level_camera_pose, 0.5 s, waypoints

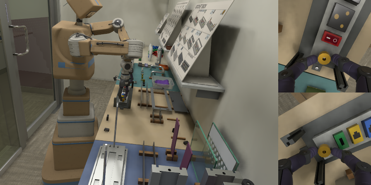R -41 573 1175, 0 100 -1, 50 0 87, 24, tips 0 -21 145, 0 19 146. L -35 574 1458, 0 100 0, -92 0 -38, 24, tips 0 20 146, 0 -20 146. Base. Camera 627, 5 40 91, 99 -12 0
R490643544500600499550500587024t500500500i500500500 L491644614500600500408500462024t500500500i500500500 B500500500

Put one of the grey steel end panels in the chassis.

R490641543500600500550500587030t500498500i500504500 L491641614500600500408500462032t500504500i500496500
